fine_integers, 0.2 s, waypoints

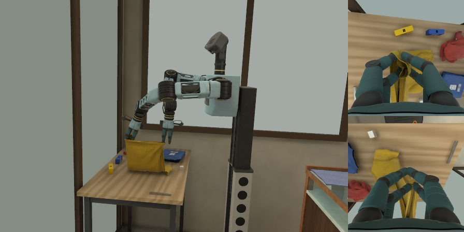R 350 -6 1035, 6 0 -100, 9 100 0, 0, tips 19 -2 131, 19 7 133, -19 20 132, -19 6 127. L 578 -26 1036, 33 -20 -92, -9 -98 18, 0, tips 19 -3 129, 19 -18 132, -19 -8 132, -19 7 128. Base. Camera 307 1592 1450, 0 -99 -16, -100 -1 4
34983,-613,103538,1409,30761,0,0,1870,-171,13119,1857,733,13263,-1857,2006,13179,-1857,599,12726,57761,-2641,103589,29075,-846,5054,0,1883,-340,12870,1857,-1800,13182,-1857,-763,13160,-1857,708,12751,0,0,0

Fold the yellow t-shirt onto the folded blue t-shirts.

35010,-3613,103538,1521,30792,-35,0,1892,2484,11322,1857,-3148,10200,-1857,-2055,10707,-1857,3275,10445,57789,-5641,103589,29012,-950,5137,0,1896,-2369,11435,1857,2276,10565,-1857,2906,10283,-1857,-2109,10846,89,1409,107
